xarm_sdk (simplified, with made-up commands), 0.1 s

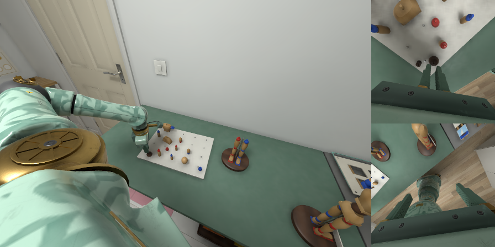R 379 -161 403, 0 0 -100, 0 -100 0, 110. L 266 510 64, -1 0 -100, -53 -84 0, 13. Base. Head 48 40. Camera 129 63 587, 51 57 -64, 74 -67 0
right.set_servo_cartesian([378.7, -161.5, 402.6, -179.7, 0.1, 0.0])
right.set_gripper_position(850)
left.set_servo_cartesian([265.9, 509.6, 63.6, 179.9, 0.4, -32.3])
left.set_gripper_position(98)
base.move(0.0, 0.0, 0.0)
head.move(48.0, 40.1)

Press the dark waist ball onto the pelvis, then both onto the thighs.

left.set_servo_cartesian([266.4, 509.2, 63.7, 179.9, 0.4, -32.4])
base.move(0.1, 0.1, 0.0)
